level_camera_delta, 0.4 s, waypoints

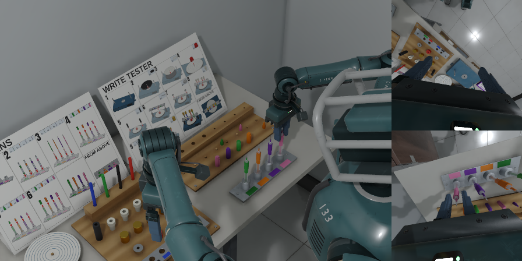R 218 1164 1265, 0 100 0, -72 0 -70, 24. L -102 930 767, 0 100 0, -27 0 -96, 110. Base. Camera 2134, -3 67 74, 100 4 0

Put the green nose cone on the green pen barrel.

R479455509500522500500 L500500500 B500500500
